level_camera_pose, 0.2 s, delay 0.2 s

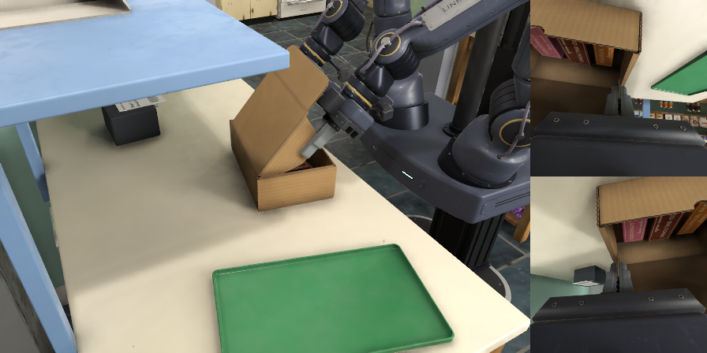R 13 425 893, -66 72 -18, 23 -4 -97, 2. L 72 427 689, -66 72 -20, 33 4 -94, 2. Base. Camera 542, -1 58 82, 100 1 0
R503606473434572482523496403002 L518607422434572480533504406002 B500500500

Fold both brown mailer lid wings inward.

R504607474432571481523496403014 L519607422432571480533505406000
